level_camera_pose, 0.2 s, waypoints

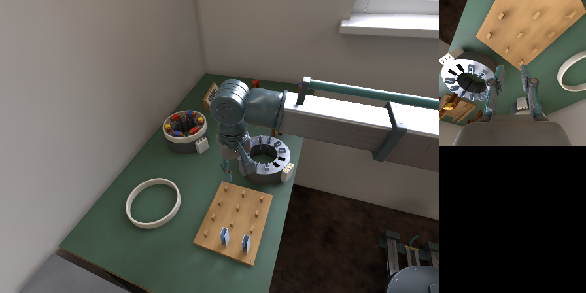R -2 503 403, 0 100 1, -93 0 -37, 32. Base. Camera 620, -6 70 71, 100 9 0
R500626351500600501407500463032 B500500500

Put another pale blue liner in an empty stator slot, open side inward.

R492626323500600500450500414032
